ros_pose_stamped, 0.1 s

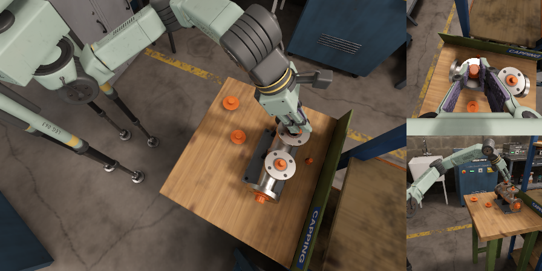R 868 20 203, 62 2 -79, 3 -100 0, 21. Camera 734 -234 610, -16 35 -92, 95 30 -5
pose: {position: {x: 0.8682, y: 0.0204, z: 0.2027}, orientation: {x: -0.945, y: -0.012, z: -0.327, w: 0.006}}
gripper: {position: 0.0206}

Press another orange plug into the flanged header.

pose: {position: {x: 0.8683, y: 0.0204, z: 0.2019}, orientation: {x: -0.945, y: -0.013, z: -0.326, w: 0.006}}
gripper: {position: 0.0095}
